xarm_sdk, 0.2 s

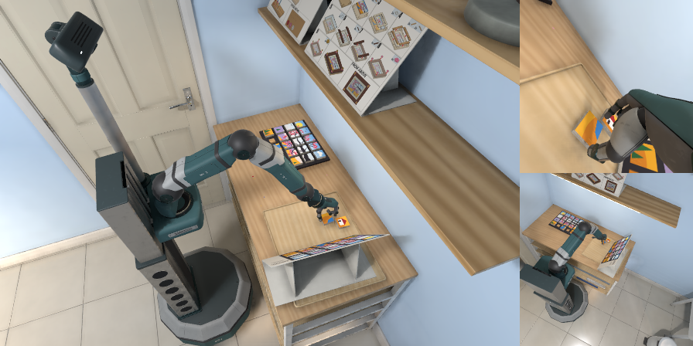R 659 -171 45, 0 -20 -98, 100 -3 0, 37, tips 15 11 124, 15 82 125, 7 44 74. Base. Camera 178 -784 1227, 19 62 -76, 93 -35 -6
arm.set_servo_cartesian([658.8, -170.9, 45.1, 179.9, 11.4, 88.4])
arm.set_gripper_position(325)
arm.move_thumb(15.0, 11.2, 123.9)
arm.move_index(15.4, 82.3, 125.1)
arm.move_middle(6.6, 43.6, 74.4)
base.move(0.0, 0.0, 0.0)

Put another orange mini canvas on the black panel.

arm.set_servo_cartesian([659.9, -162.7, 45.0, 180.0, 10.9, 88.4])
arm.set_gripper_position(329)
arm.move_thumb(15.1, 10.5, 123.8)
arm.move_index(15.4, 82.6, 125.1)
arm.move_middle(6.6, 43.7, 74.0)
base.move(0.1, 0.0, 0.0)
